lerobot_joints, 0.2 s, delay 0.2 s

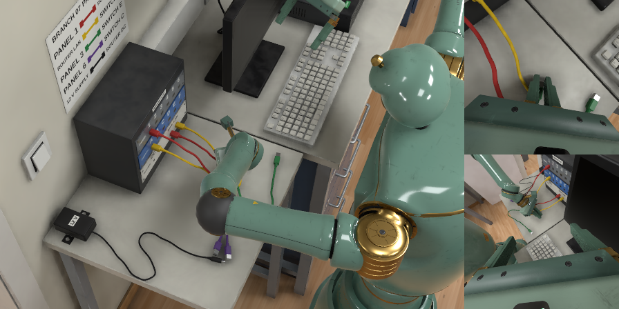R joints 7 103 13 120 -60 65 -60, 418 -276 307, 30 67 -67, 91 -41 0, 110. L joints 98 13 -118 98 -133 43 38, 491 -53 19, 32 -43 -84, -82 -58 -1, 11. Torso joints 325. Base. Camera 72 947 1526, 23 -54 -81, -92 -40 1
{"right_j1.pos": 6.7, "right_j2.pos": 103.1, "right_j3.pos": 12.7, "right_j4.pos": 119.8, "right_j5.pos": -60.2, "right_j6.pos": 64.7, "right_j7.pos": -59.9, "right_grip.pos": 100, "left_j1.pos": 97.7, "left_j2.pos": 13.0, "left_j3.pos": -118.3, "left_j4.pos": 97.7, "left_j5.pos": -132.9, "left_j6.pos": 42.9, "left_j7.pos": 38.4, "left_grip.pos": 10, "t1.pos": 325.3, "forward.pos": 0.0, "left.pos": 0.0, "turn_left.pos": 0.0}

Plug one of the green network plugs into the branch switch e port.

{"right_j1.pos": 6.6, "right_j2.pos": 103.2, "right_j3.pos": 12.8, "right_j4.pos": 119.7, "right_j5.pos": -60.2, "right_j6.pos": 64.7, "right_j7.pos": -60.0, "right_grip.pos": 100, "left_j1.pos": 97.3, "left_j2.pos": 7.0, "left_j3.pos": -117.6, "left_j4.pos": 87.5, "left_j5.pos": -119.2, "left_j6.pos": 38.3, "left_j7.pos": 24.0, "left_grip.pos": 0, "t1.pos": 325.4, "forward.pos": 0.0, "left.pos": 0.0, "turn_left.pos": 0.0}
